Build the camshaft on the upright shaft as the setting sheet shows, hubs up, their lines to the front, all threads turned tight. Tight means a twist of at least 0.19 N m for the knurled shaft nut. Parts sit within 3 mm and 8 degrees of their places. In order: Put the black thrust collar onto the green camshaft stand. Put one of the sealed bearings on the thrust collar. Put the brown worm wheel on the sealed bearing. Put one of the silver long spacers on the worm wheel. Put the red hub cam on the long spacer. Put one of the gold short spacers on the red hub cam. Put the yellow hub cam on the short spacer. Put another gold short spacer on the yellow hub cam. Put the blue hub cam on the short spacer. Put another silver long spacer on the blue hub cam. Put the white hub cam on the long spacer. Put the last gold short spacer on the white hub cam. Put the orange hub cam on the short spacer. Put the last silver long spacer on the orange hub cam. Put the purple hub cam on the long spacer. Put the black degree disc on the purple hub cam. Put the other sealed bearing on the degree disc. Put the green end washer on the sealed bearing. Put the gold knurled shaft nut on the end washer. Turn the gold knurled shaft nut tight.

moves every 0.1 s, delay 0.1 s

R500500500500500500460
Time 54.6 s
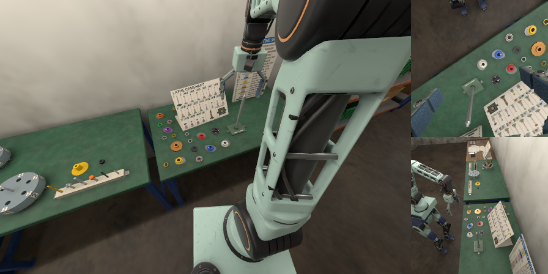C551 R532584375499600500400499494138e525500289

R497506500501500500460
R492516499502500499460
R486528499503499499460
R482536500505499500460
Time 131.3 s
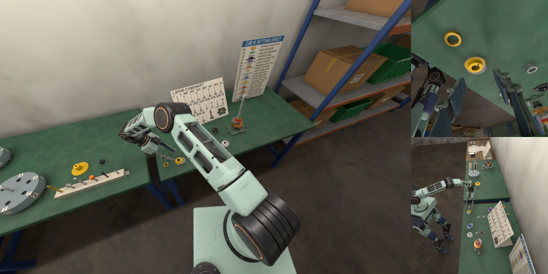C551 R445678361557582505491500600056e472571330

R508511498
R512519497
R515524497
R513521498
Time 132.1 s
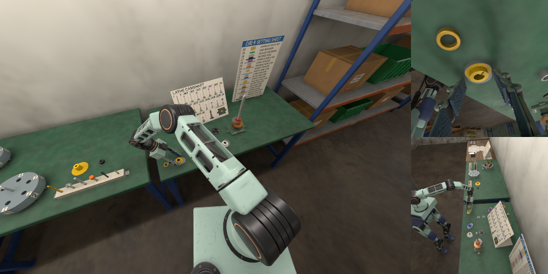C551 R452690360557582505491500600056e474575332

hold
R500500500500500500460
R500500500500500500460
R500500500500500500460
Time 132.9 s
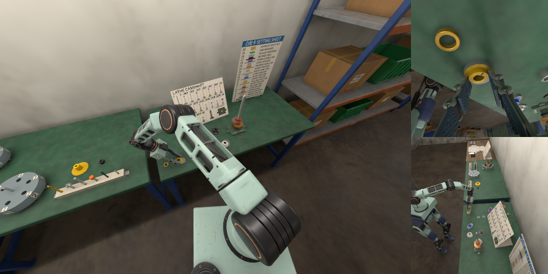C551 R452690360557582505491500600035e474575332

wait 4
R500493500
R502484500
R509475506500497500500
R518471512500494500500
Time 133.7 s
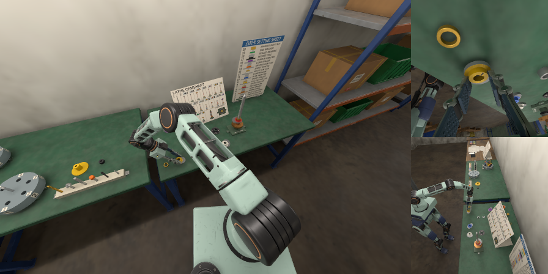C551 R454684360557582507489500599035e477569333

R527471519500489499500
R532472523500485498500
R533474525500483497500
R530476525500483497500
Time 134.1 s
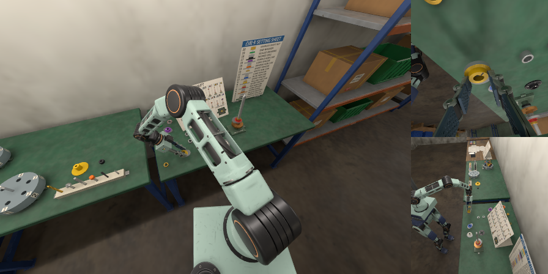C551 R467672370555581519469500595035e486554334

R527478524501482496500
R525478524501482497500
R523479523501482497500
R522479523501482497500
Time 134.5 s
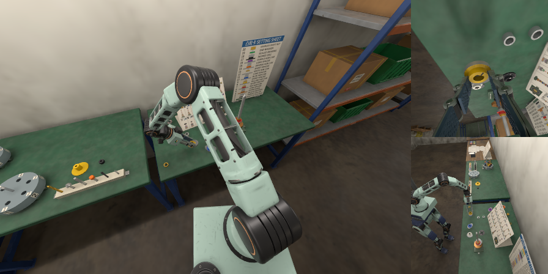C551 R477664379552579533447500585035e495542333

R520480522502482498500
R519480523502482498500
R518480522502482498500
R517480522502483498500
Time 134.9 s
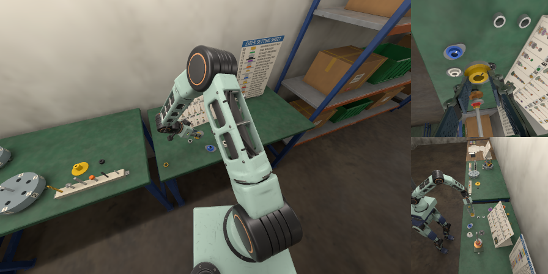C551 R485656389543576548426500567035e504532329

R517480521501483499500
R517480522501482499500
R516480522501482499500
R515480521501482499500
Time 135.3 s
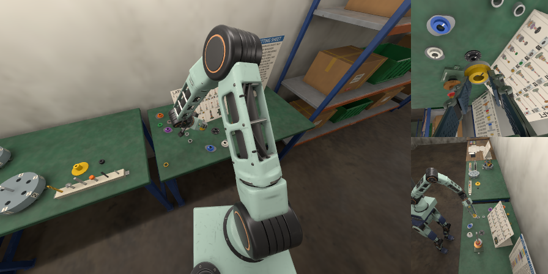C551 R493646400528575561409500541035e513523325

R514480521501482500500
R514480521501482500500
R514479521501482500500
R514479521500482500500
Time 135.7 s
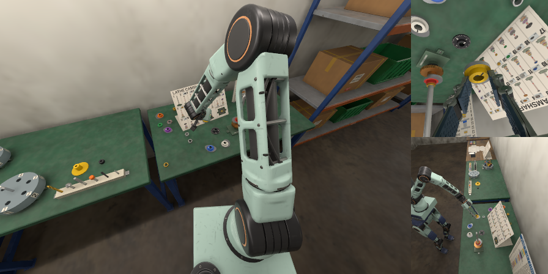C551 R500638409510574567401500515035e524517319

R514479520500482500500
R513478521500482500500
R514479520499482500500
R514478520499482500500
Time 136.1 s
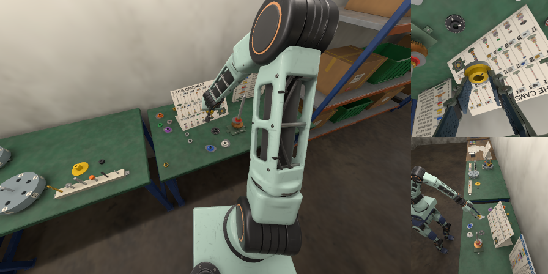C551 R505629418491575566401500487035e531513315

R514477520499482499500
R514476521499482499500
R513476520499482499500
R517477519499482499500
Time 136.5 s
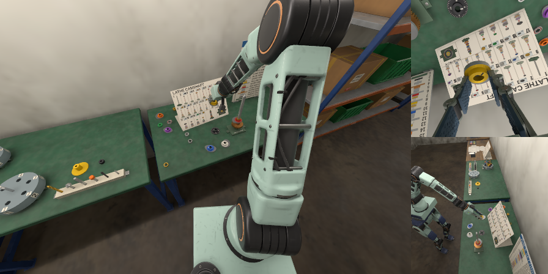C551 R511619427475576559408500460035e532513315

R519476519498482499500
R520475518498482499500
R522475516498483499500
R527475513499483499500
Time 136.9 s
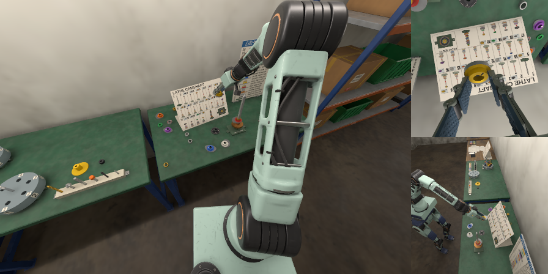C551 R520608435461579547422500437035e538519321

R533478508499482499500
R537481503499482498500
R543486497499482498500
R545491491499483499500
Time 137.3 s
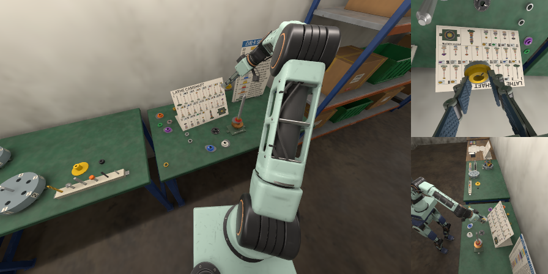C551 R536600437453582534443500418035e548529329

R543497489499487500500
R537501489500492500500
R526504493500496500500
R517503497
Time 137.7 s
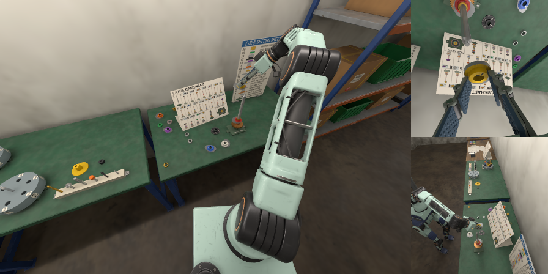C551 R551600433449582526454500411035e558537332

R508503499
hold
R500499500
hold
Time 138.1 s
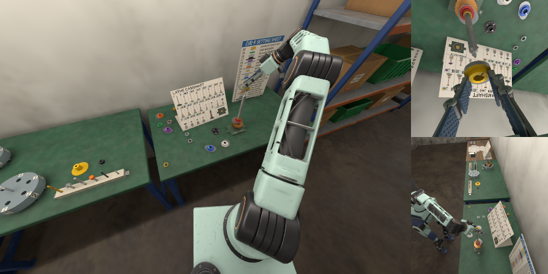C551 R554601432449582526455500411035e559538332

hold
R503508497
R506517495
R505522497
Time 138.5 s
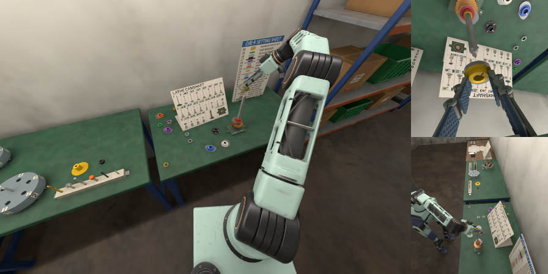C551 R555605431449582526455500411035e560538332

R502520499
R500516500
R500512499
R500509500
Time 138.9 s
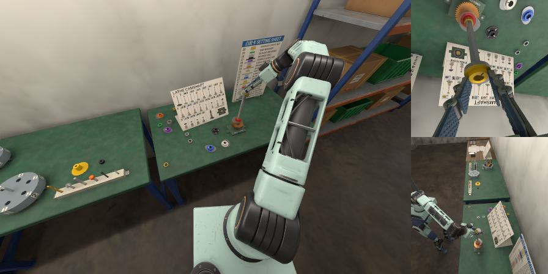C551 R556612431449582526455500411035e561540332

R500507500
R500506499
R500505500
R500503500
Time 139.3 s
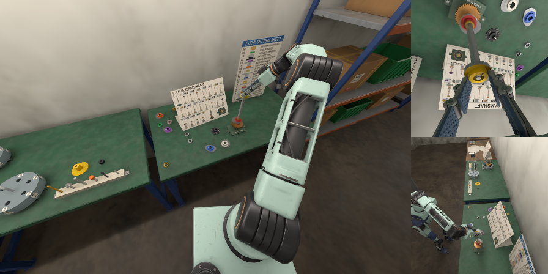C551 R556615431449582526455500411035e561540333

hold
hold
hold
R500509499
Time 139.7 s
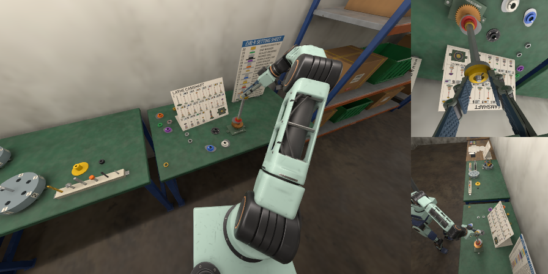C551 R556616431449582526455500411035e561541333

R500519499
R500529500
R500534499
R500537499
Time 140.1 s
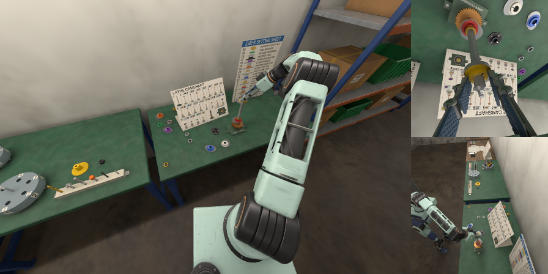C551 R556629431449582526455500411035e562544334

R500537499
R500536499
R499537499
R499537499
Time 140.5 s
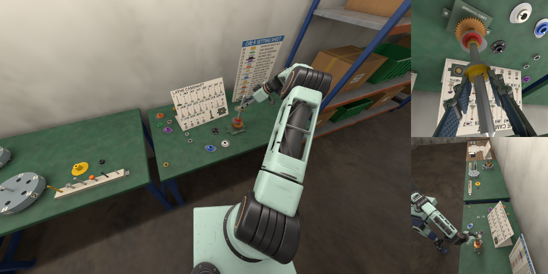C551 R556644431449582526454500411035e564551337

R499535499
R499528499
R499520499
R499512499500499500500
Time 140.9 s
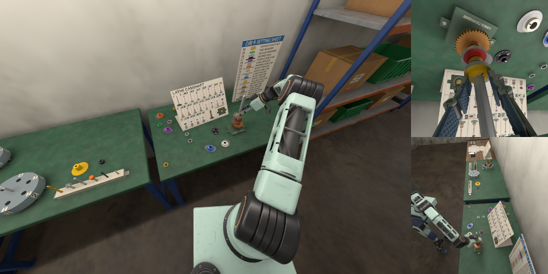C551 R556657431449582526455500411035e566558339

R499507499
R499504499
R499502499500500500521
hold
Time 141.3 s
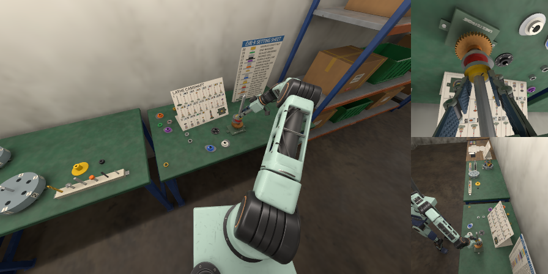C551 R556658431449582526455501411037e566560340

hold
hold
hold
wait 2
R506490498
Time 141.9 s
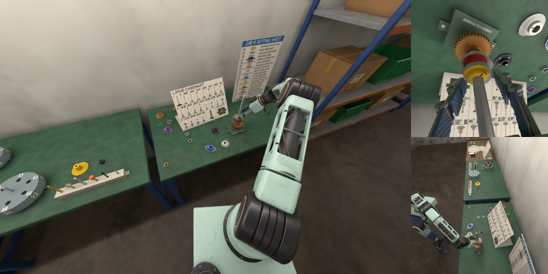C551 R556659431449582526455500411056e566560340

R512480494
R517472487
R516469480499500500494e503472486
R508469469e499460480
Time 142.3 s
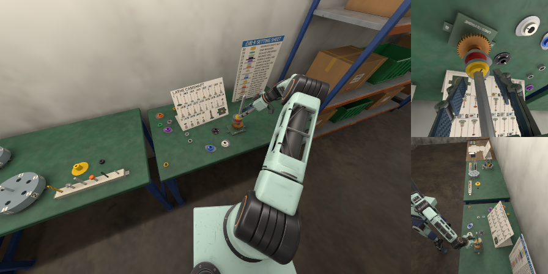C551 R561650427449582526455500411056e568551335

R496473460499500499500
R484476457499501498500
R476478458498503498500
R468480462497504497500
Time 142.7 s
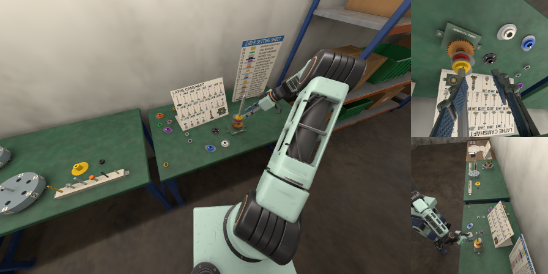C551 R558638410451583527453501412050e564529322

R463481466497505497500
R458483470497506496500
R457484473496506496500
R455486477496506497500
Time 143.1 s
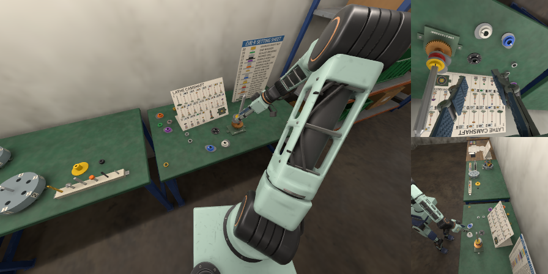C551 R540630395460587528444501417050e551513310

R452488479497507497500
R451490481497508497500
R450491483497508497500
R451494485497507498500
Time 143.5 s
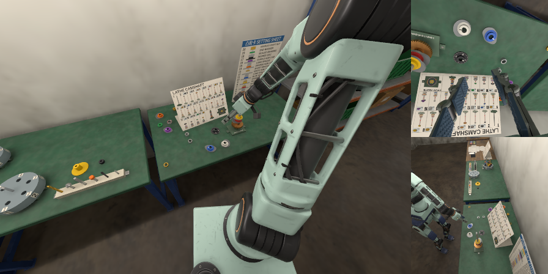C551 R522625387466590529436500423050e537505300

R450496486498507499500
R449499486499508499500
R448501486499508500500
R448504486500507501500
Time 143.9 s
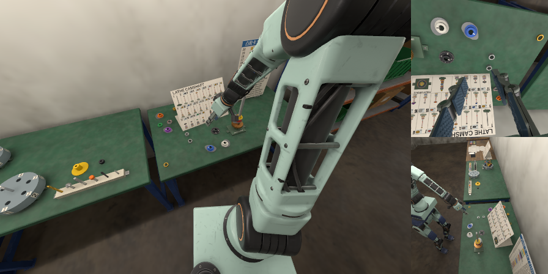C551 R500624380472591530427500431050e527502294

R449507487501507501500
R450511486501507501500
R451515486502506502500
R453519485503505503500
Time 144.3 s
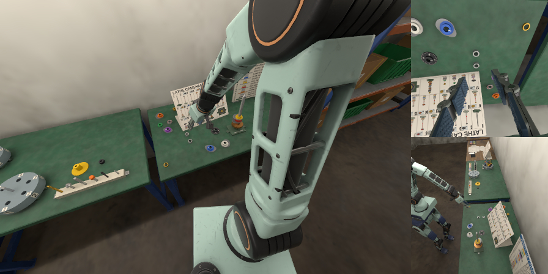C551 R475629373474590535420500440050e517502293

R455521484503505503500
R456526482503504503500
R459529482504502503500
R463533481504500503500
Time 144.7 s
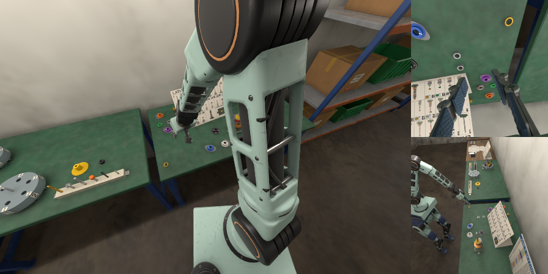C551 R456640366473587541416500445050e503507296

R467536480504500503500
R470539479503500503500
R473541478503499502500
R478542479503499502500e473532525
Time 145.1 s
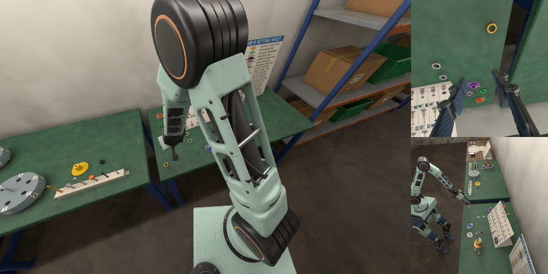C551 R444657357470584546416500445050e490517305

R481544479502500502500
R487541482501500502500
R490535486
R494526491
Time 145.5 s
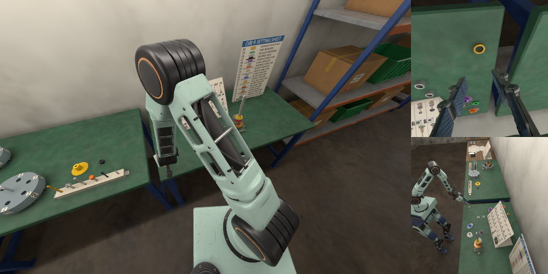C551 R438673350469582548416500445050e479532313

R496517497
R498509499
hold
hold
